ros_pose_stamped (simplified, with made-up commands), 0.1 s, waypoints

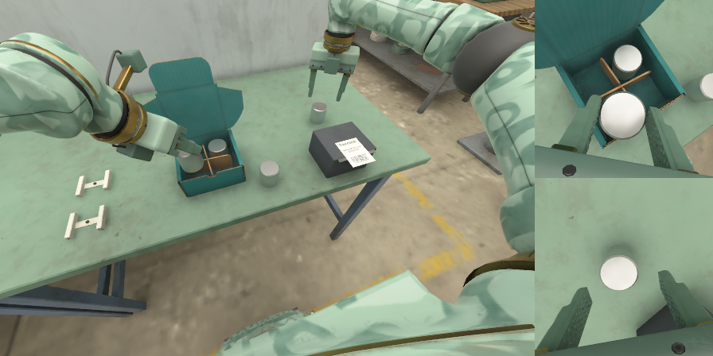R 637 -365 97, -1 0 -100, -59 -81 1, 70. L 512 35 140, 39 -37 -85, -69 -72 0, 47. Base. Head -20 54. Camera 189 -25 422, 55 -20 -81, -34 -94 0
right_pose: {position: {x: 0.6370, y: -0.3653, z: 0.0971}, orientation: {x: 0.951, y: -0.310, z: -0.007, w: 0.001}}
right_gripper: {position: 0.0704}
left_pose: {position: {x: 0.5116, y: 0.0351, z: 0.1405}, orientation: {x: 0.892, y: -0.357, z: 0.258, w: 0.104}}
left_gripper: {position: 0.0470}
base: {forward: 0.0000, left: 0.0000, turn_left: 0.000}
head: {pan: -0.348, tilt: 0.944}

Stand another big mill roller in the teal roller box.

right_pose: {position: {x: 0.6392, y: -0.3642, z: 0.0762}, orientation: {x: 0.951, y: -0.308, z: -0.006, w: 0.003}}
right_gripper: {position: 0.0624}
left_pose: {position: {x: 0.5463, y: 0.0355, z: 0.1389}, orientation: {x: 0.893, y: -0.351, z: 0.261, w: 0.103}}
left_gripper: {position: 0.0366}
base: {forward: 0.0001, left: 0.0001, turn_left: 0.000}
head: {pan: -0.334, tilt: 0.944}
